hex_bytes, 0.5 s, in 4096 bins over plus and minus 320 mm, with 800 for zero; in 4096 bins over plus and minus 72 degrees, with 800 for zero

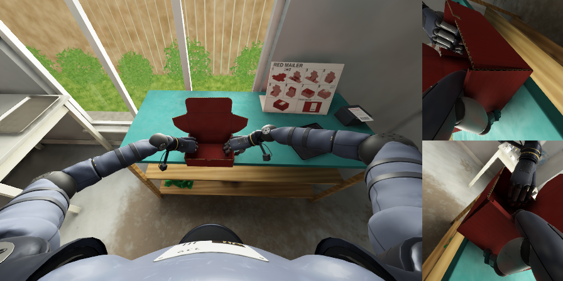R 107 624 385, -17 98 10, -99 -17 0, 16, tips 17 38 121, 21 70 125, 4 69 125, -13 70 121, -27 87 110. L -113 631 423, -4 84 53, -100 -6 3, 3, tips 14 -38 122, 17 -56 123, 5 -56 123, -13 -56 121, -28 -58 110. Base. Head 0 53. Camera 1449, 0 80 61, 100 0 0

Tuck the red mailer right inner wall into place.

8048158168F87FC7F9FFF8088357E87FE7E27FA8067EF8028017E07FB7FD804802800800800800800800FFF8008008008008008008008008008008008008008008008008007FE800800
